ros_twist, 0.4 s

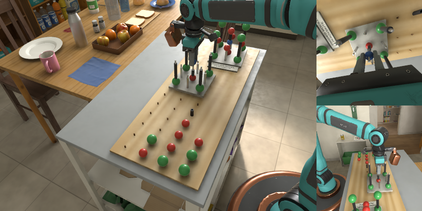R 594 -285 124, -1 0 -100, 0 100 0, 24. Camera 288 502 689, 39 -61 -69, -88 -47 -7

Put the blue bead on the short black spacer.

twist: {linear: {x: -0.001, y: 0.001, z: -0.041}, angular: {x: 0.00, y: 0.00, z: 0.00}}
gripper: {position: 0.014}
